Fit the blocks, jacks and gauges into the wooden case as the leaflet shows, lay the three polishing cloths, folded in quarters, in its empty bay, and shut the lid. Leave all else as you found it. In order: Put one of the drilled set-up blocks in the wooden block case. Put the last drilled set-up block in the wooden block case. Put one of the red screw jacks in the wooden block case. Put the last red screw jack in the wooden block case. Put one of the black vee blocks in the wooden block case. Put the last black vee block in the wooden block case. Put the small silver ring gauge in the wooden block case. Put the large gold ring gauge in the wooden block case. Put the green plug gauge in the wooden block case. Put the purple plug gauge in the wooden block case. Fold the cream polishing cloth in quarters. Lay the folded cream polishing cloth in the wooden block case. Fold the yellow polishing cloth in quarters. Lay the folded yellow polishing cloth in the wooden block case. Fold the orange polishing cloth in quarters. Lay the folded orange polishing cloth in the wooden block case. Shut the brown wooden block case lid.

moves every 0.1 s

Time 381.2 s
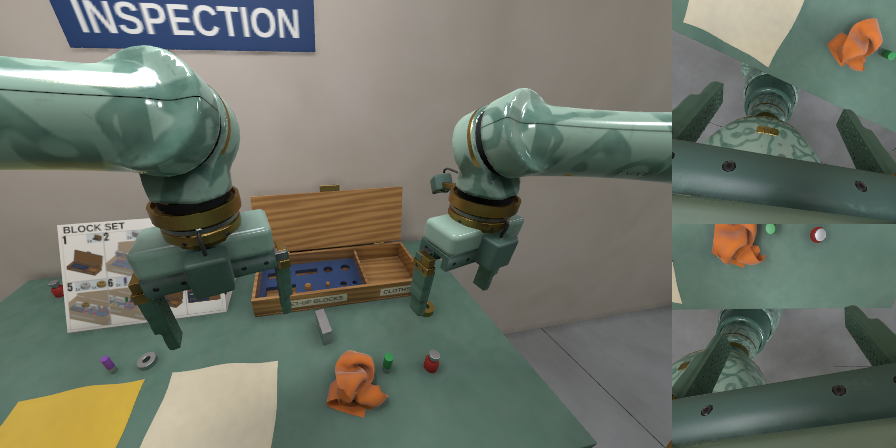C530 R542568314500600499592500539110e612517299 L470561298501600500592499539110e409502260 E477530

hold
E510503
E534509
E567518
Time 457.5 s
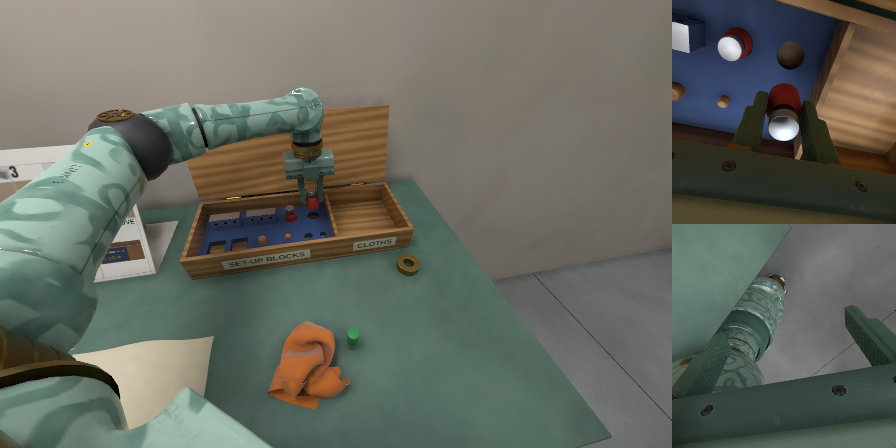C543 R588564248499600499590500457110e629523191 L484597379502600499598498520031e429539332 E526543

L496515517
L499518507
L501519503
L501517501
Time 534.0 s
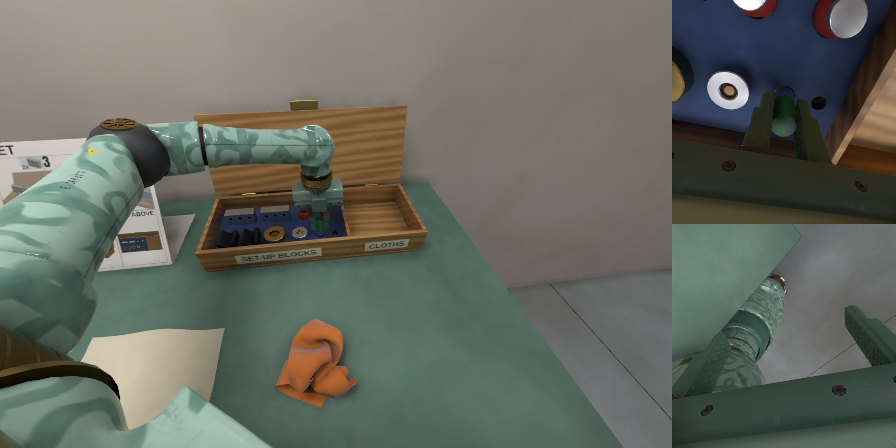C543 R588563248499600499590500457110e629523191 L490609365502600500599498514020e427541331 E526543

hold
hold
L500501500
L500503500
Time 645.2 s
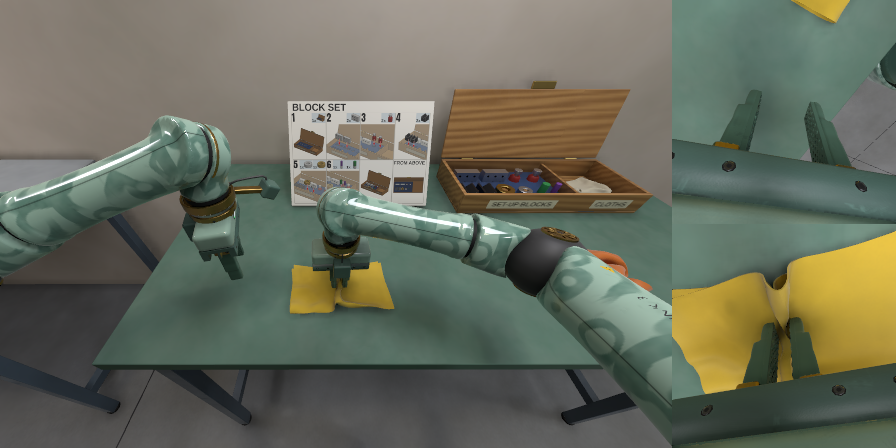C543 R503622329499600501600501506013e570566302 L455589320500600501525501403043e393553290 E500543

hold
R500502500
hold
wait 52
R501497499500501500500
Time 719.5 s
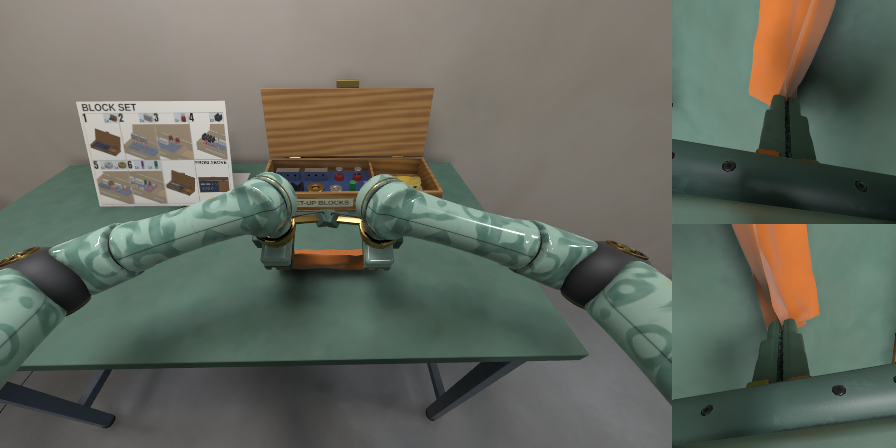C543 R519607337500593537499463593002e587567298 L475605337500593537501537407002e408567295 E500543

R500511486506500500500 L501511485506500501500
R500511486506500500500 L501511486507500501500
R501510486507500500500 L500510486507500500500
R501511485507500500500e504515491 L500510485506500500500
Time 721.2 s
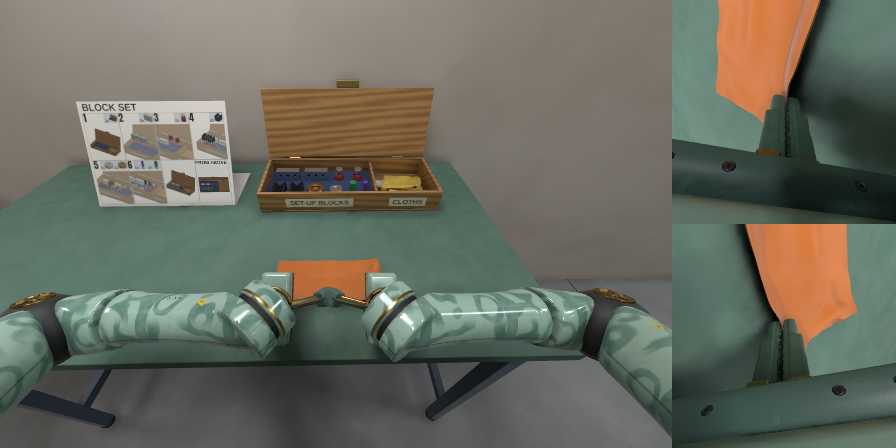C543 R519619318499581559499441581002e591581288 L475616318499581558501558419002e404580286 E500543

R500498499500500500510 L500498499500500499510
R500497498500500500518 L500497498500500500518
R499497498 L499497498
R500497497 L500497497
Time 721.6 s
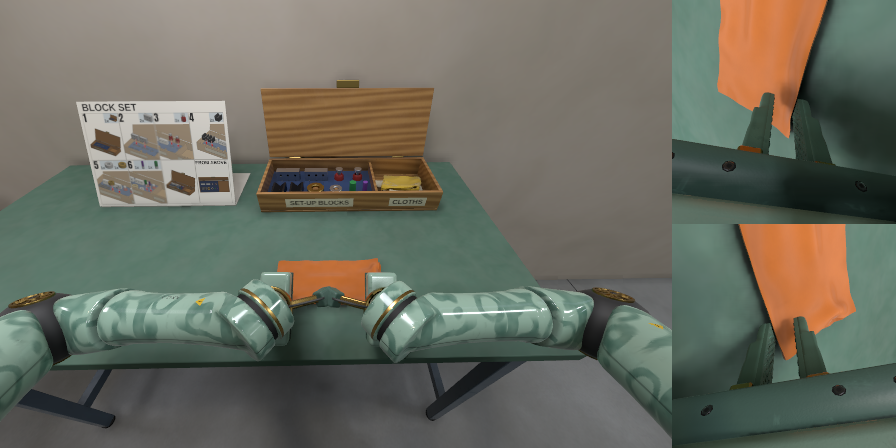C543 R519618317499581558499442581020e591581288 L475615318499581558501558419020e404580286 E500543

R500495494 L500495494
R500493490 L500492490500500500503
R500492488 L500491488
R501492489501500500504 L500492489
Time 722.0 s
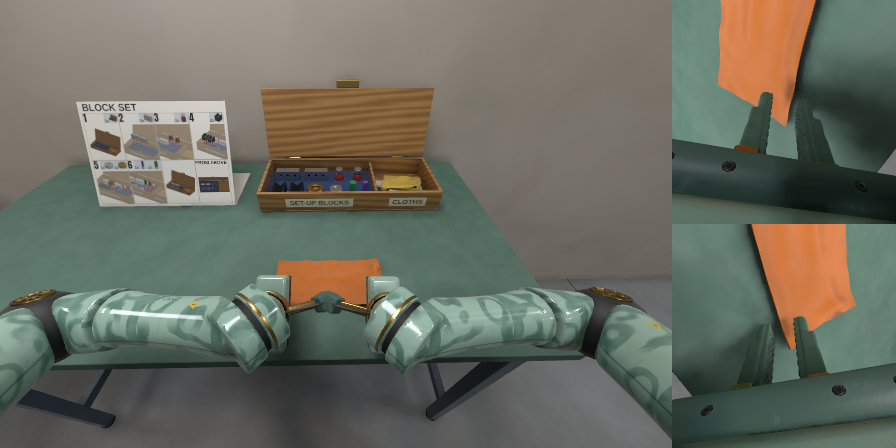C543 R519615313499581559499441581020e591581289 L475612313500581558501558419023e404580287 E500543

R501492489 L501492489
R500492490499500499506 L500492490500500500506
R499489497495496497500 L496489498495498499500
R498486506490492495505 L493487506490497498506
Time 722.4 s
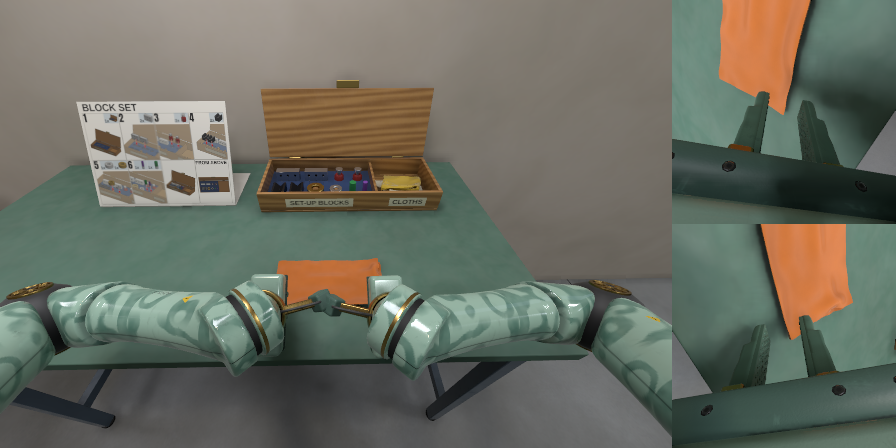C543 R519611311499583555494445583035e590580290 L474608311499584554502554416035e404578288 E500543

R498485511488491494500 L492486510488497498500e492483505
R498485511488490494505 L491485510488496498505e492483505
R498484510488490494500 L491484510487496498500e493482505
R498484510488489495500 L491484509488496498500
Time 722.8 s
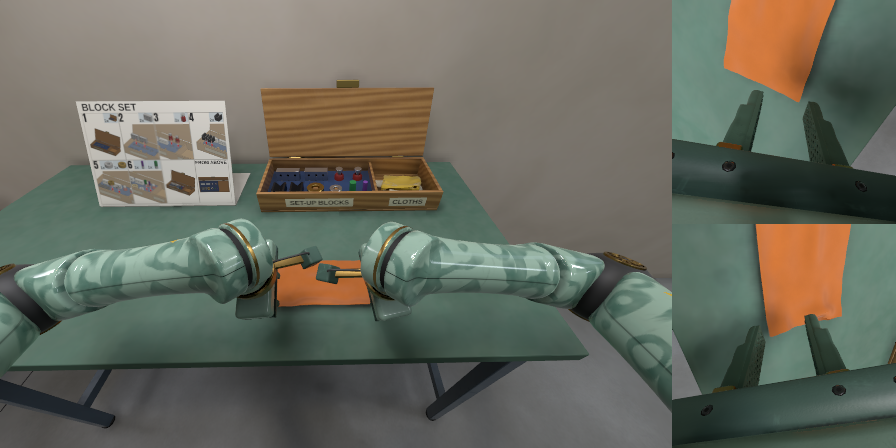C543 R518605315500591541479460589039e588570296 L470602315500592540508540409040e401570290 E500543

R496488509490487496500 L489487506490496498500
R493492507493485497500 L485490504492496499500
R492493506494484497500 L483492502493495499500
R492494505494484497503e491502503 L483492502494495499500
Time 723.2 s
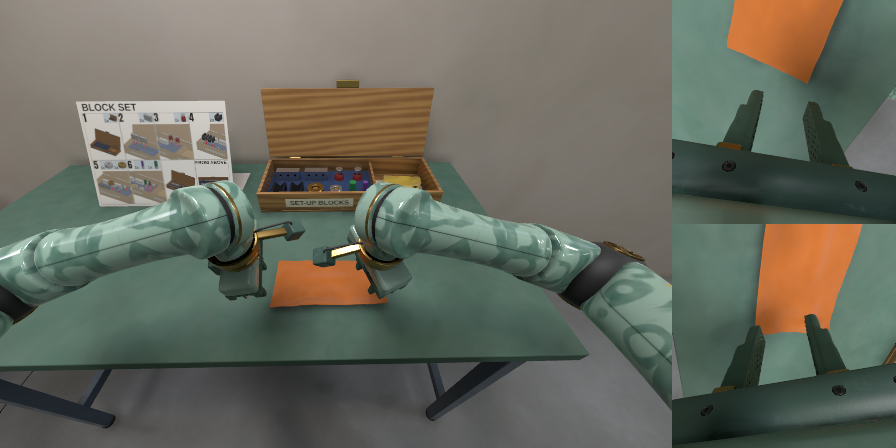C543 R515600319497596527455475586039e586567298 L464597317500596527516526405040e396564290 E500543

R492494506495484497500e490503503 L483492502494495499500
R492495506495484497500e489500503 L483492502494495499503
R493494506494484497500e489497504 L483492502493495499500
R493494505494484497500 L484492502493495499500
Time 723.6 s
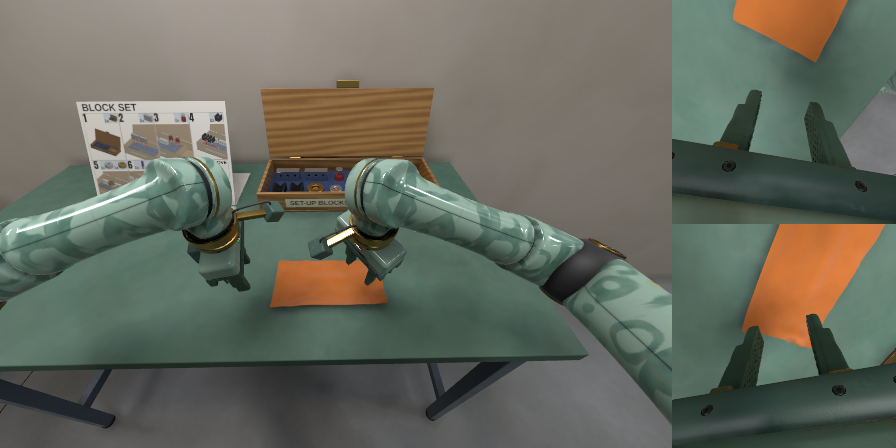C543 R512598322496599517435485574042e581567299 L456594318500599517523517404043e391559287 E500543

R493494506494484497500 L484492502493495500500
R492494506494484497500 L484491502494495500500
R493494506494484497503 L483492502494495499500
R493494505495484497500 L483492501494495499500
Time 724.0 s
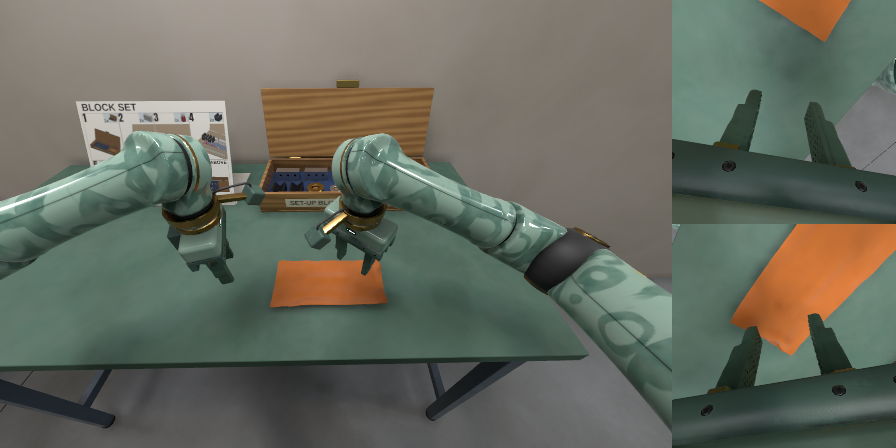C543 R509596325498600507418495557045e576565302 L449591319500600507530507405043e387555285 E500543

R493493506495483497500e489487506 L484491501493495499500
R493494505495485498500e490483506 L485492502493496499500
R496496503497491499500 L491495501496497500500
L497498500
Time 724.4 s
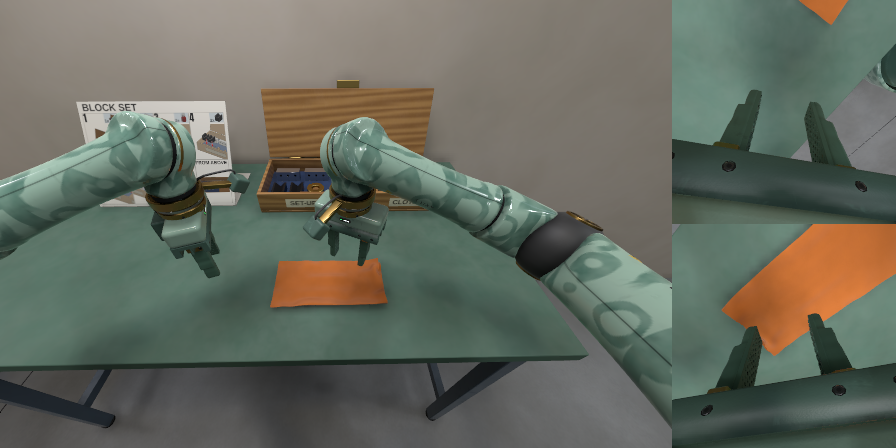C543 R507594327500600500409500542045e572560304 L444588320501600500535500406043e385551283 E500543

R501499499500500500500
hold
hold
R495508502500494500500
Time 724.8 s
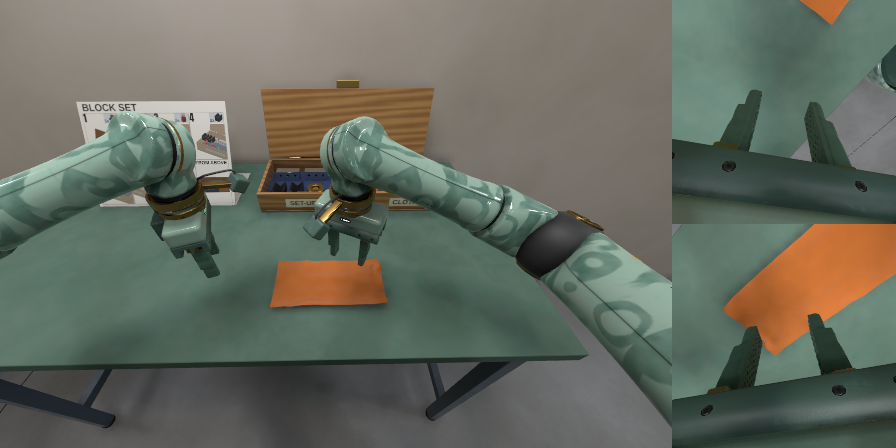C543 R507595327500600500409500541045e572559304 L444588320500600500535500406043e385551284 E500543

R491517503500488500500
R489520503500485500500
R489520504500485500500e488514497
R488520504501485500500
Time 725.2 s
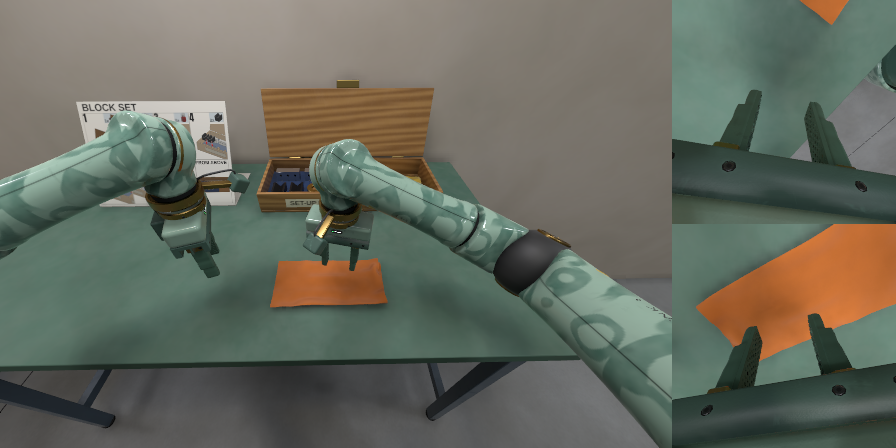C543 R502603329500600499402501520045e566566302 L444588320500600500535500406043e385551283 E500543

R489520504501485500500
R489519503501485500500
R489519503501487500500
R493518502501492500500
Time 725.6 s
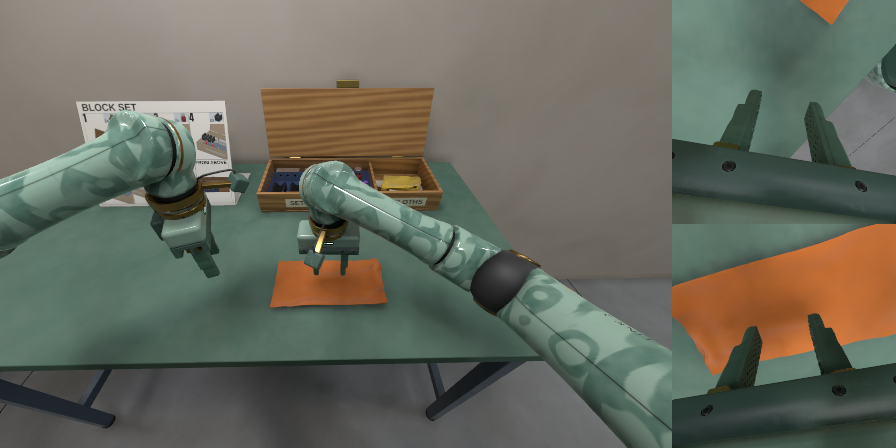C543 R497612330501600500400501499045e560574300 L444588320500600500535500406043e385551284 E500543

R498517501
R500517500500500501500
R500515499
R500509499
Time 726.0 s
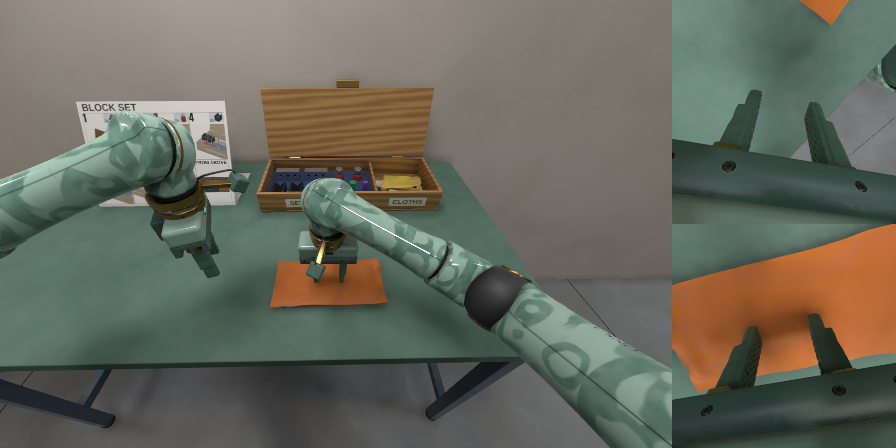C543 R497619330500600500400500498045e558579297 L444588320500600500535500406043e385551283 E500543

hold
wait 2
R500500500
hold
R500501500
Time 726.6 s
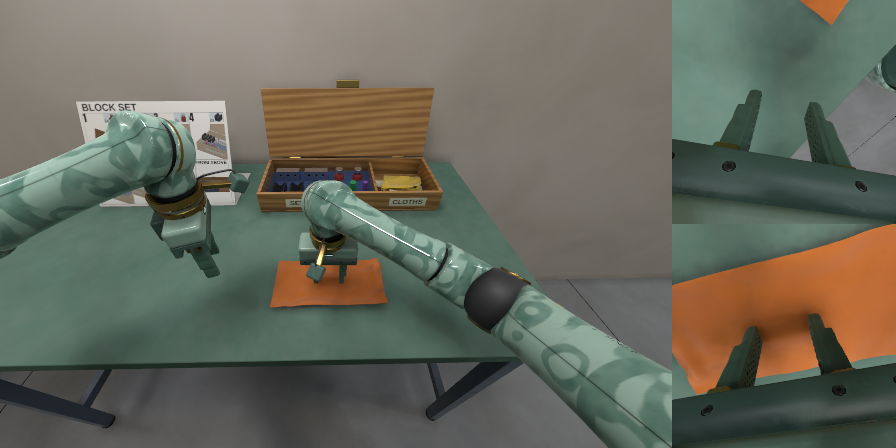C543 R497619330500600500400500499045e559580296 L444588320500600500535500406043e385551283 E500543

R500503499
R500504499
R500504499
R500505500
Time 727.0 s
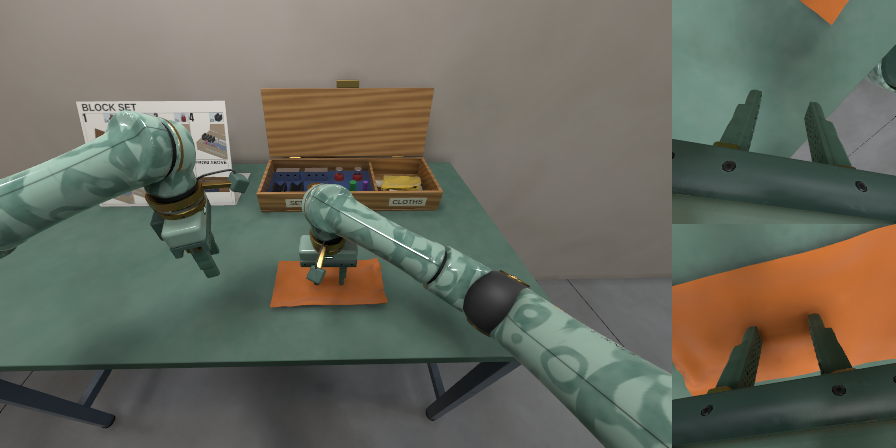C543 R497621330500600500400500499045e558581296 L444588320500600500535500406043e385551284 E500543

R501504500
R501502499
hold
hold
R501502499500500500495
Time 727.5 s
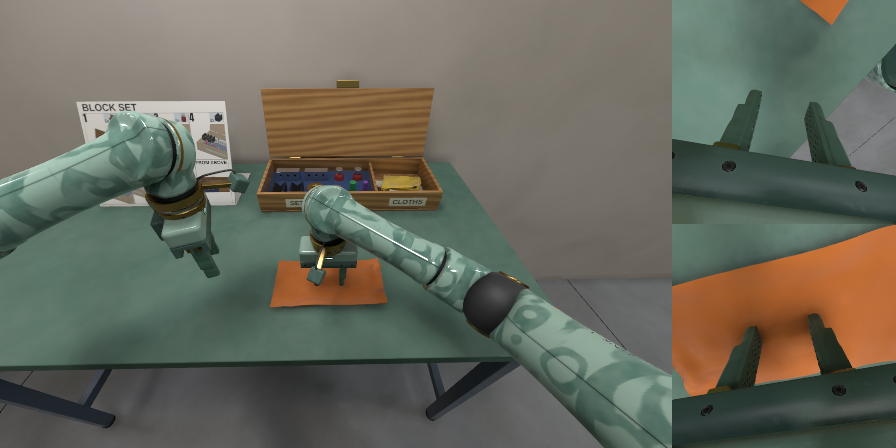C543 R497622330500600500400500498045e558581296 L444588320500600500535500406043e385551284 E500543

hold
R500502500
hold
R500502499500500500495
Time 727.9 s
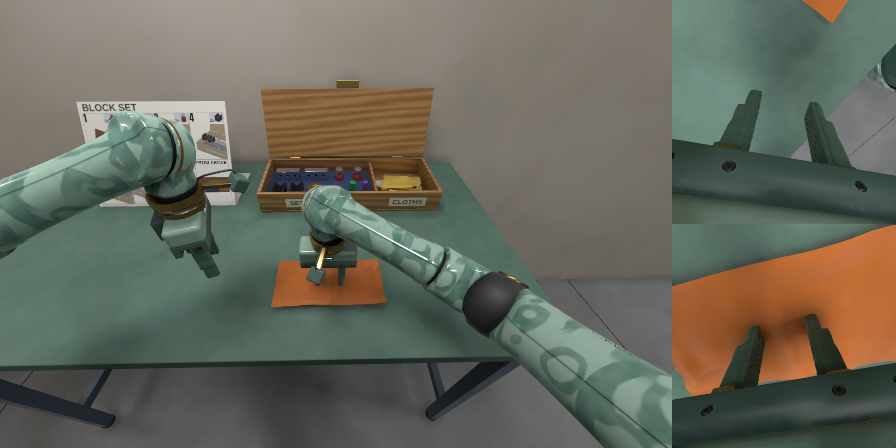C543 R497622330500600500400500498041e558581296 L444588320500600500535500406043e385551284 E500543

hold
hold
hold
R500502499500500501495
hold
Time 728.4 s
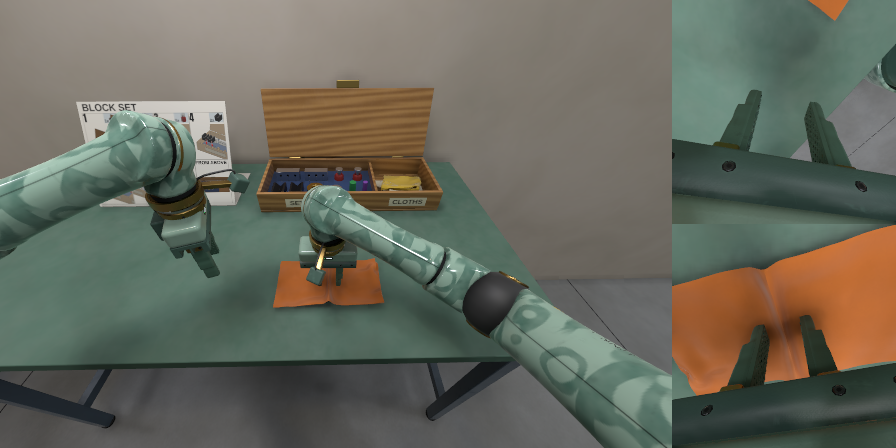C543 R497622330500600500400500498031e558581296 L444588320500600500535500406043e385551284 E500543

hold
hold
R501502500500500500495
hold
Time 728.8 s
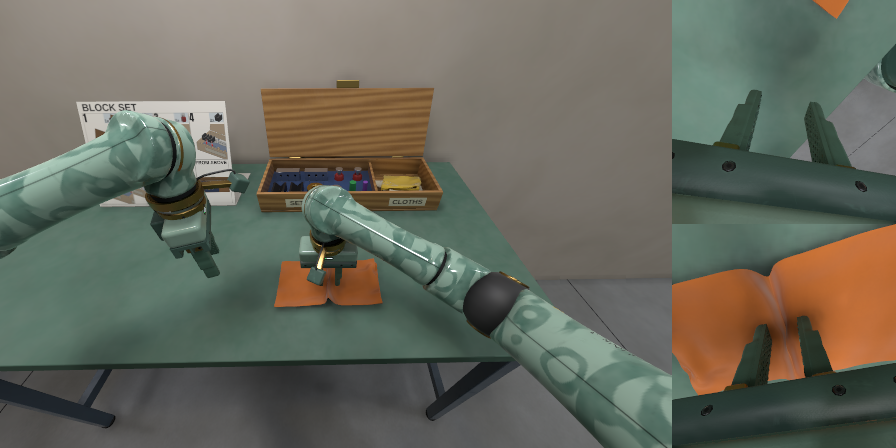C543 R497622330500600500400500498026e558581296 L444588320500600500535500406043e385551284 E500543

hold
hold
R500502499500500500496
hold
hold
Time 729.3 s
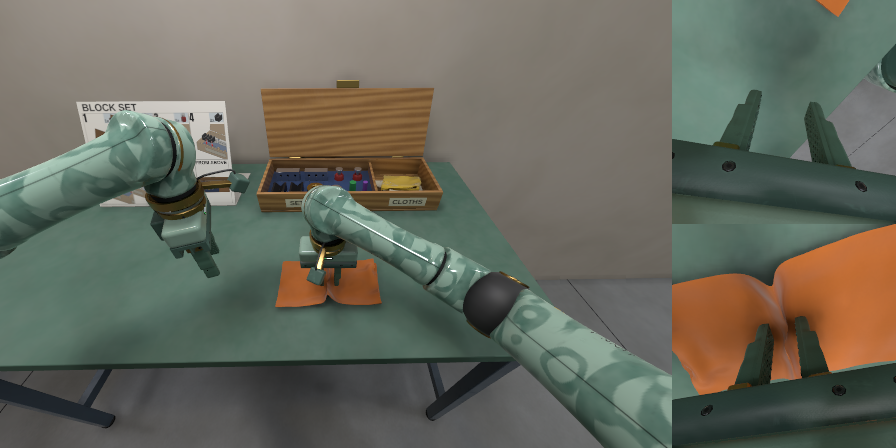C543 R497622330500600500400500498022e558581296 L444588320500600500535500406043e385551284 E500543

hold
R500502500500500500495
hold
hold
R501502499
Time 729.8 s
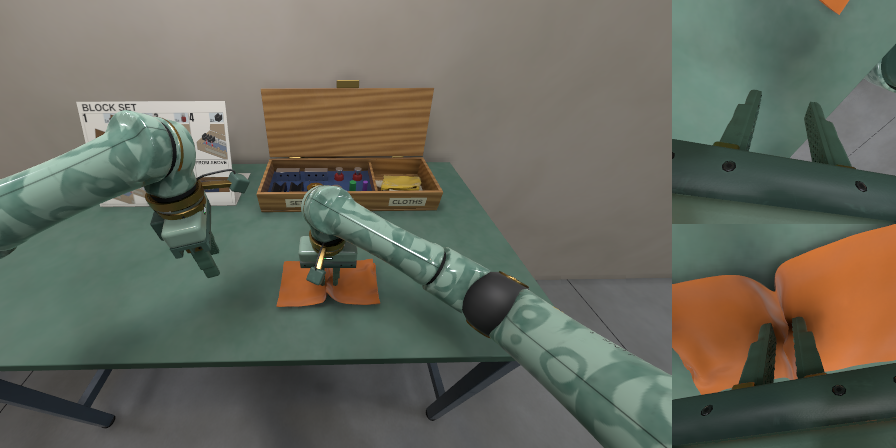C543 R497622330501600501400501498018e558581296 L444588320500600500535500406043e385551284 E500543

R501502499500500500495
hold
hold
hold
R500502500500500500494
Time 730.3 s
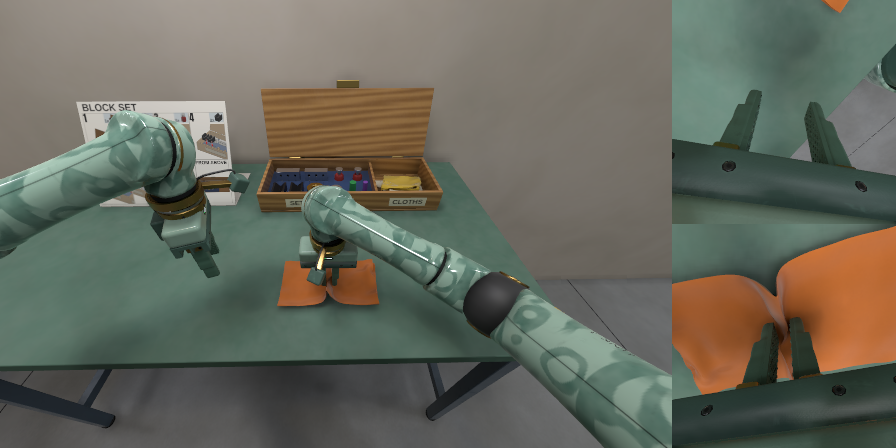C543 R497622330500600501400500498013e558581296 L444588320500600500535500406043e385551284 E500543

hold
R501502499500500500503
hold
R501502499499500500495
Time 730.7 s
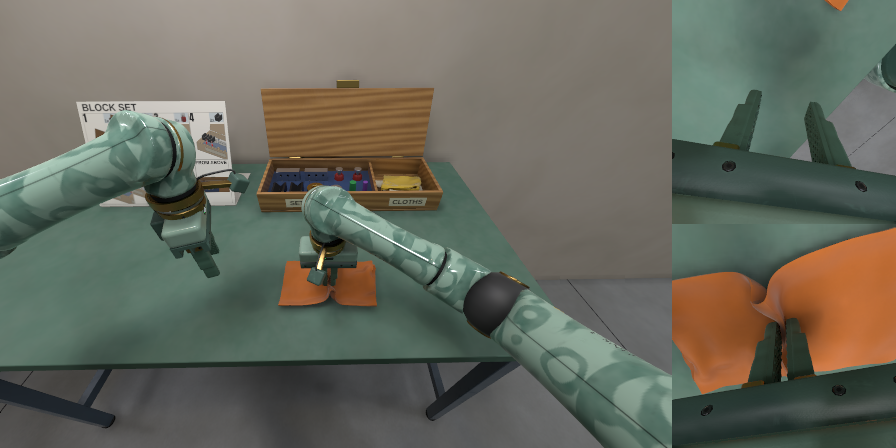C543 R497622330500600501400500498007e558581296 L444588320500600500535500406043e385551284 E500543

hold
hold
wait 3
R500498499500501500500
R500493499
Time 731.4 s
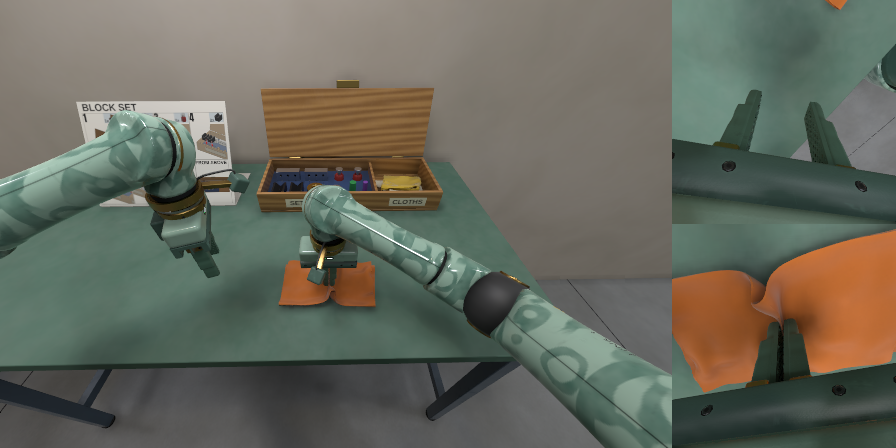C543 R497621330500600500400500498003e558581296 L444588320500600500535500406043e385551284 E500543

R501489499
R501488499e500495503
R500488499
R500487499
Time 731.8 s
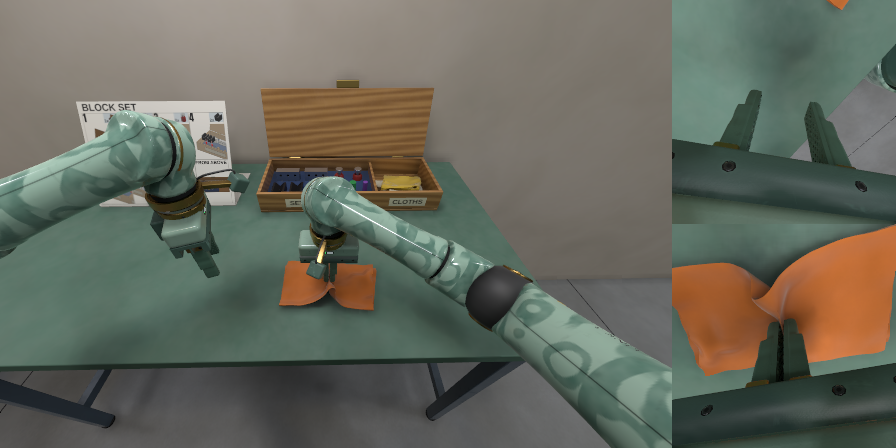C543 R497617330500600500400500499003e559579297 L444588320500600500535500406043e385551284 E500543

R500483499
R500480500
R500479499
R501478499
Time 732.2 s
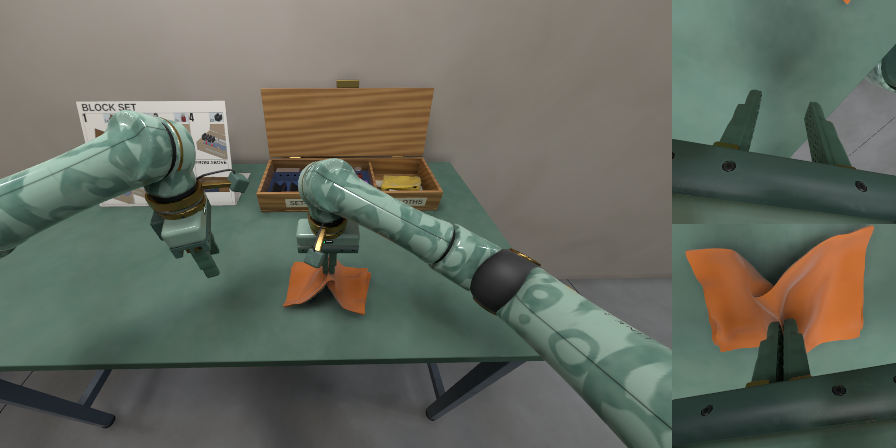C543 R497609330500600500400500499003e560572300 L444588320500600500535500406043e385551283 E500543

R501477499
R500477499
R500478499
R500478499
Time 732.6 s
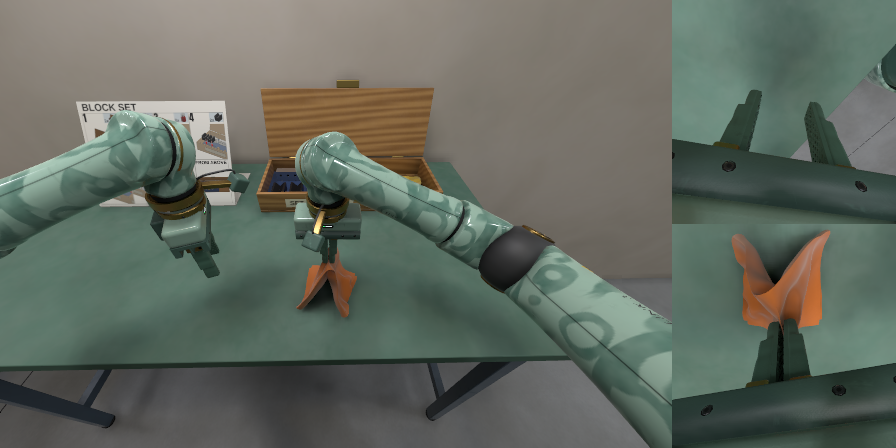C543 R497599330500600500400500499003e561564303 L444588320500600500535500406043e385551283 E500543

R500478499e503476507
R501479499500501500500
R502484500500507500500
R503489500499514500500
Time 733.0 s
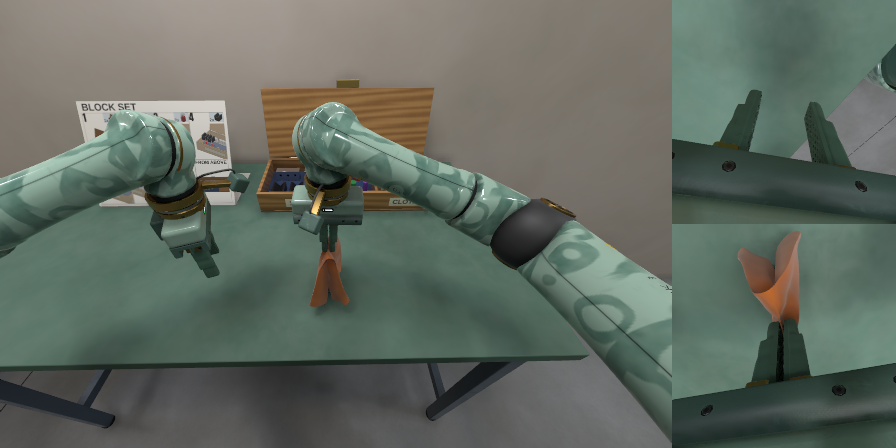C543 R498590330500600501400500503003e563555306 L444588320500600500535500406043e385551283 E500543

R505491500499517500500
R505491500500518500500
R504492499500518500500
R504492499500518500500
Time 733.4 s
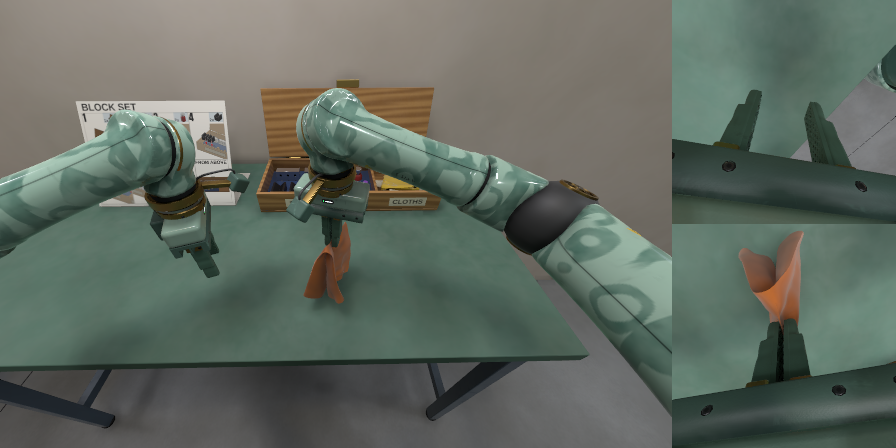C543 R500587330500600500404500530003e565549306 L444588320500600500535500406043e385551283 E500543

R504492499499518500500
R505491500499518500500
R505492500500517500500
R504492499500518500500e504491500
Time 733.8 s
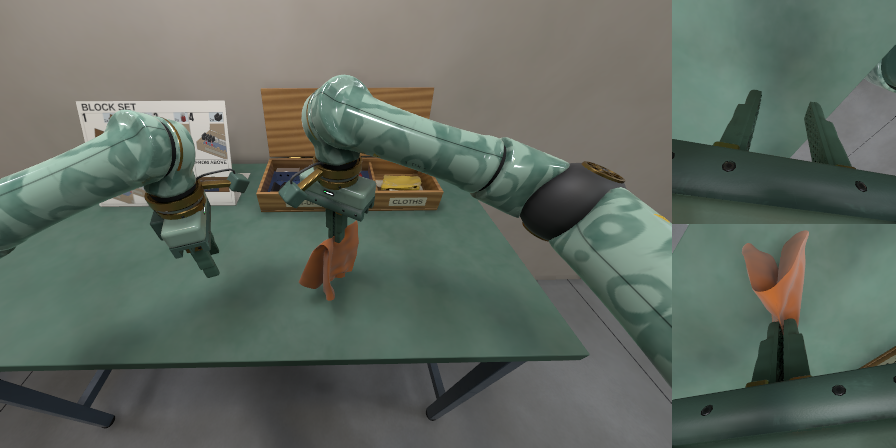C543 R502584330500600500416500554003e568543307 L444588320500600500535500406043e385551283 E500543

R504491499500518500500
R504491500500517500500
R505492500500517500500
R505492499500518500500
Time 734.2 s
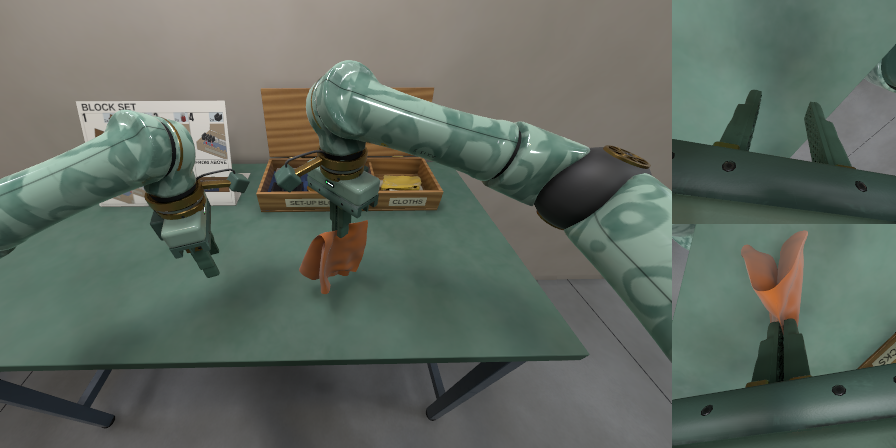C543 R503580330500600500433500574003e570538306 L444588320500600500535500406043e385551283 E500543

R504492499500518500500
R504491499499518500500
R504491500499518500500
R504491500500518500500
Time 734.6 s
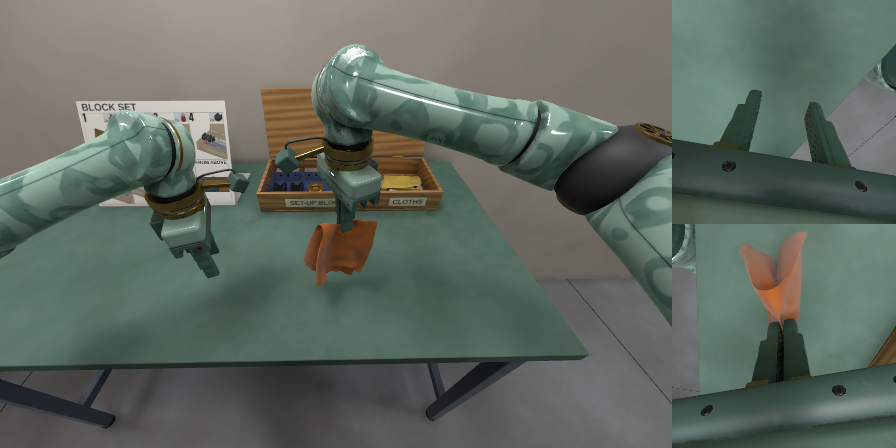C543 R505577330500600500456500590003e572533306 L444588320500600500535500406043e385551283 E500543

R505492500500517500500
R505492499500517500500e505492498
R505492499500518500500e503496499
R504492500500518500500
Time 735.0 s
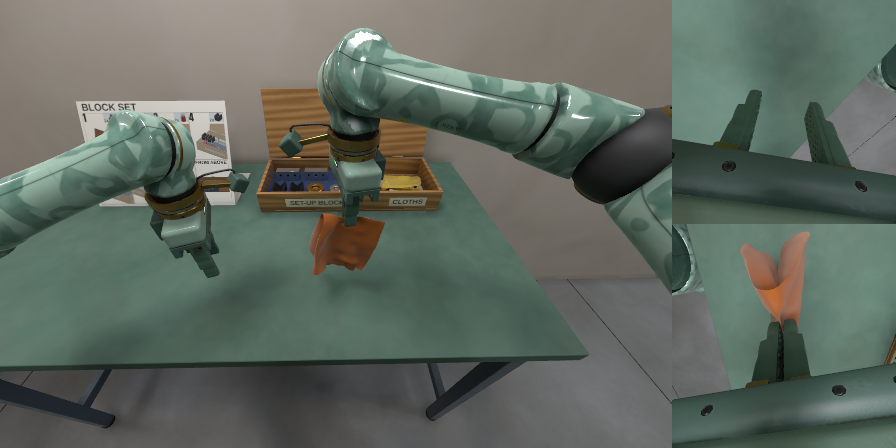C543 R507573330500600500481500598003e574529305 L444588320500600500535500406043e385551283 E500543

R504491500500518500500
R504491499500518500500
R504492499500517500500
R504493500500516500500
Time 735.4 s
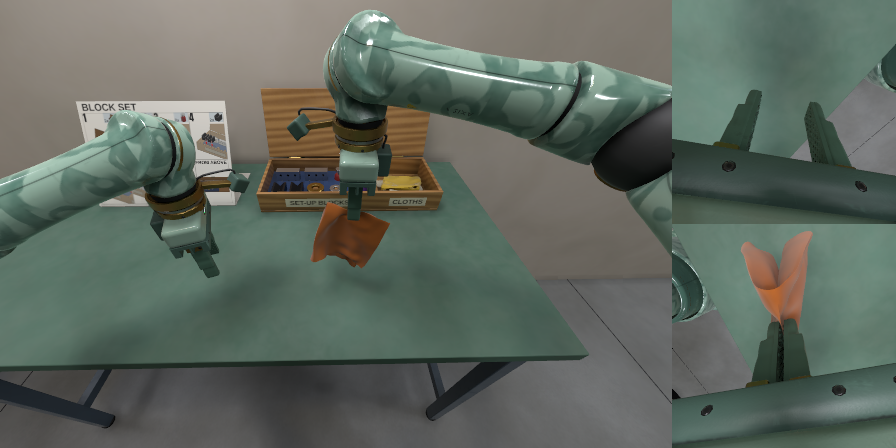C543 R509570330500600500508500600003e575524304 L444588320500600500535500406043e385551284 E500543

R503495500500510500500
hold
R500499499500501500500
hold
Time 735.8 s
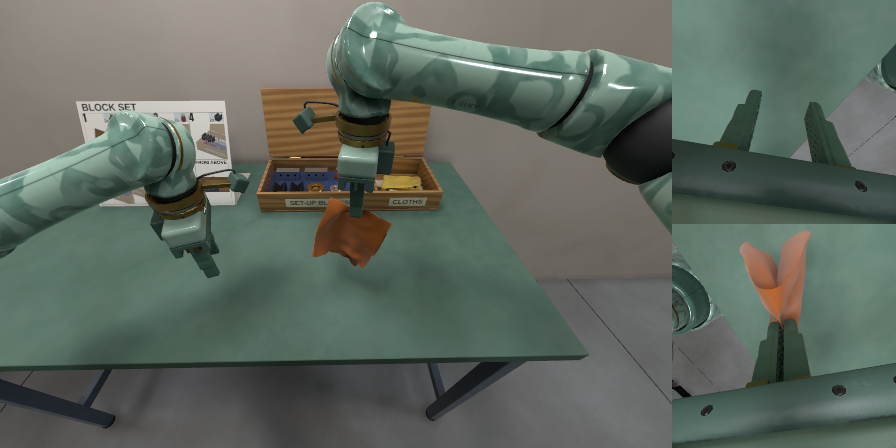C543 R510569330500600500517500599003e576522303 L444588320500600500535500406043e385551283 E500543

hold
hold
hold
hold
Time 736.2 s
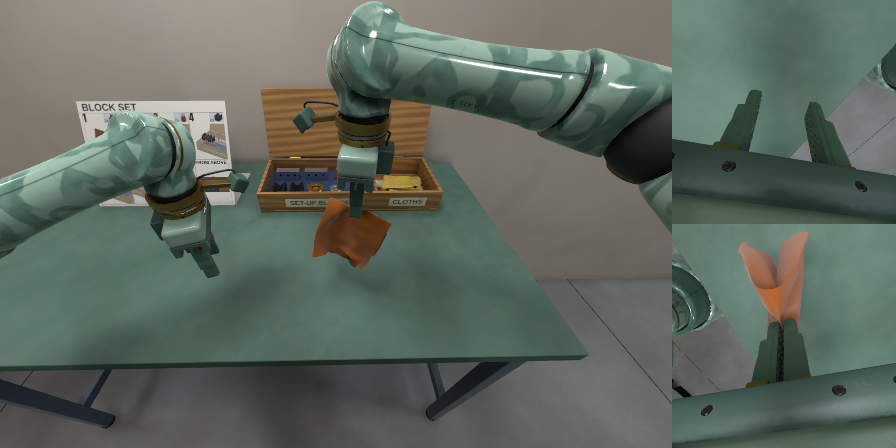C543 R509569330500600500517500599003e576522303 L444588320500600500535500406043e385551283 E500543

hold
hold
hold
B501500501
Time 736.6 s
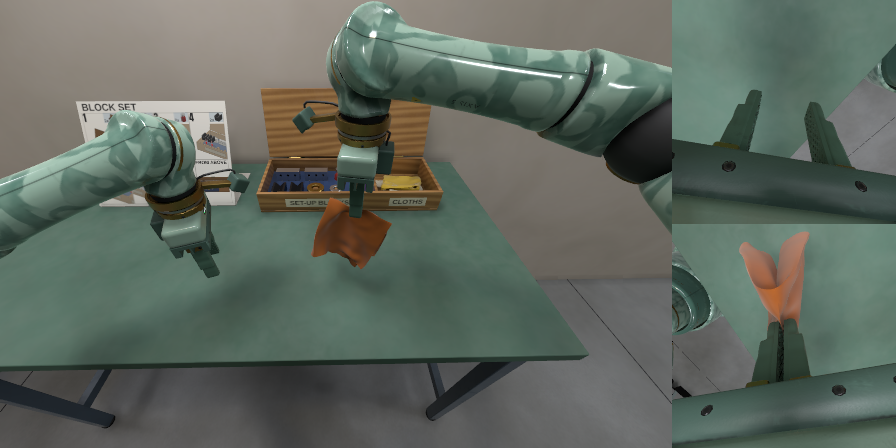C543 R509569330500600500517500599003e576522303 L444588320500600500535500406043e385551283 E500543

B504500503
B507499504
B509499506
B512499508
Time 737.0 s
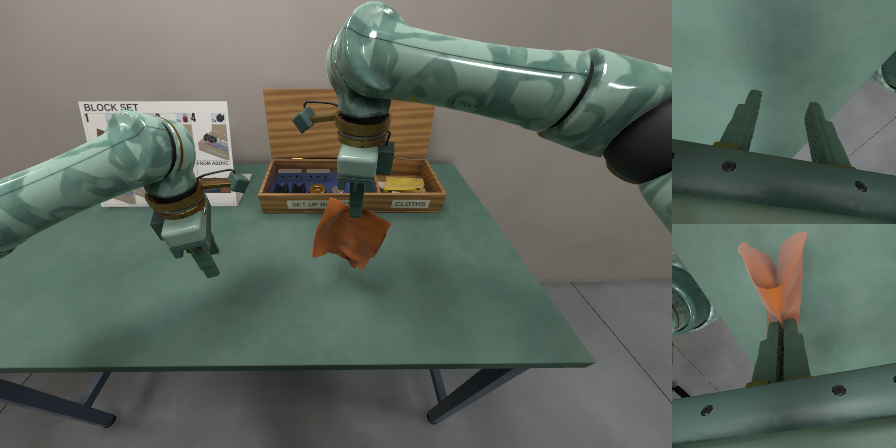C543 R509569330500600500517500599003e575522303 L444588320500600500535500406043e385551283 E500543

B515499510
B517499511
B518498512
B520498514
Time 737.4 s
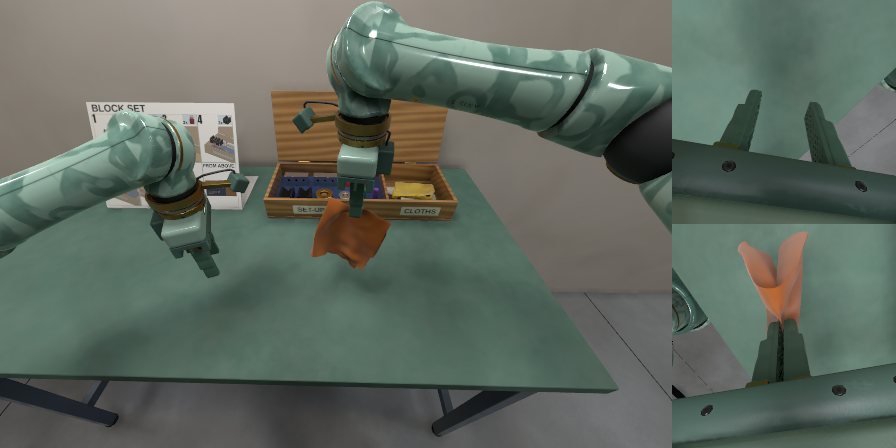C543 R510569330500600500517500599003e576522303 L444588320500600500535500406043e385551283 E500543

B522499515
B523498515
B524498516
B525498517
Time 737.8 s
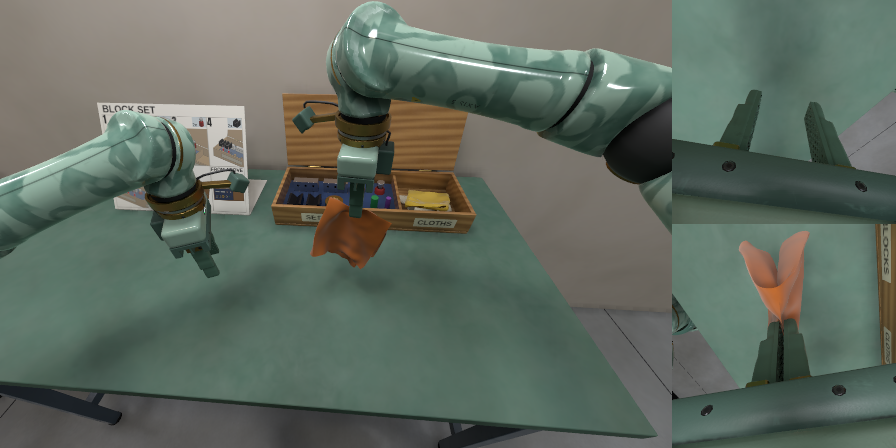C543 R509569330500600500517500599003e576522303 L444588320500600500535500406043e385551283 E500543

B525498517
B525498517
B525498516
B524498515
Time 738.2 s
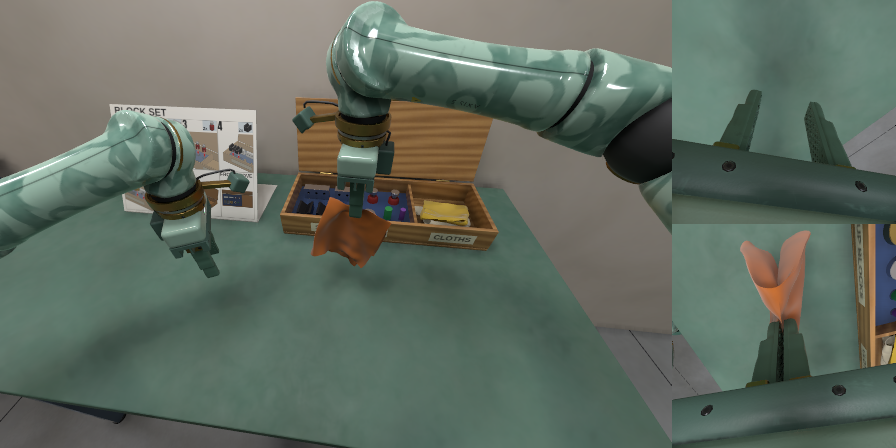C543 R509569330500600500517500599003e576522303 L444588320500600500535500406043e385551283 E500543

B523498515
B522499515
B520499514
B518498512
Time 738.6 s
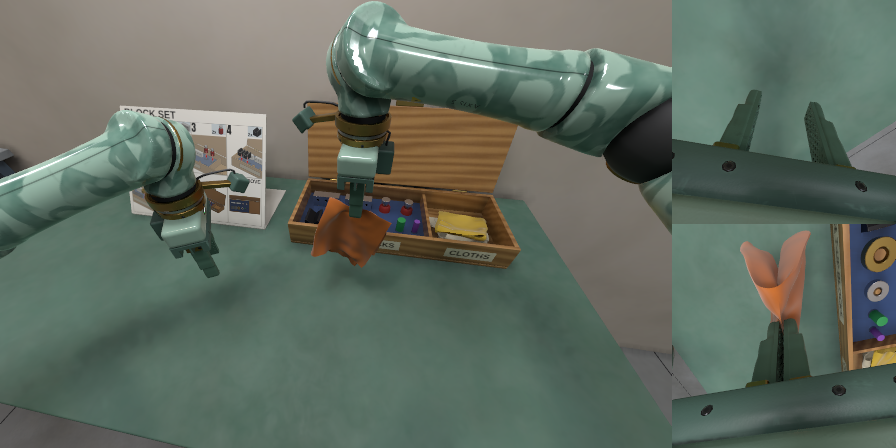C543 R509569330500600500517500599003e576522303 L444588320500600500535500406043e385551283 E500543

B516498510
B514499509
B511499508
B509499506
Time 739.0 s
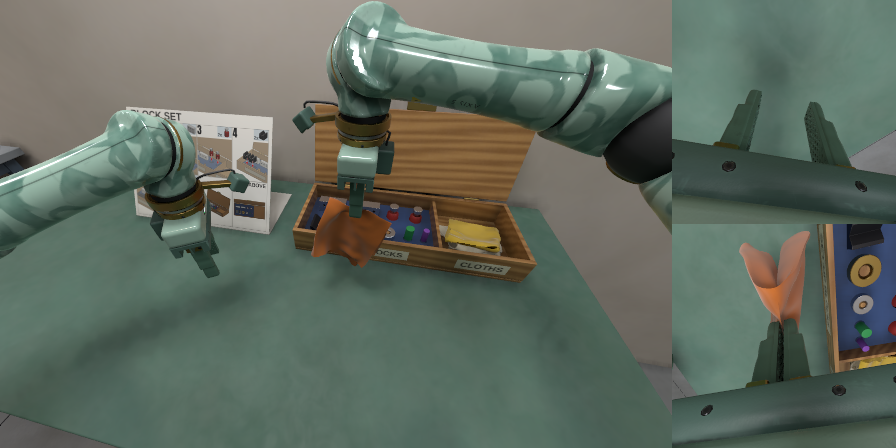C543 R509569330500600500517500599003e576522303 L444588320500600500535500406043e385551283 E500543

B506500504
hold
hold
hold
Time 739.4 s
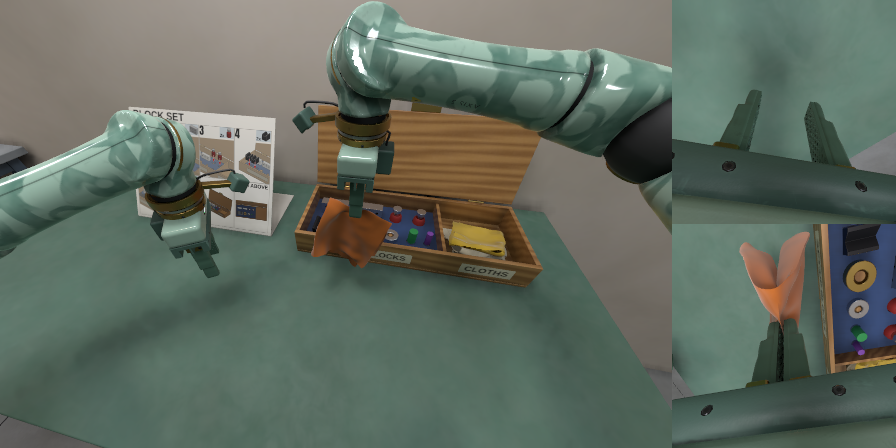C543 R509569330500600500517500599003e576522303 L444588320500600500535500406043e385551283 E500543

hold
hold
hold
hold
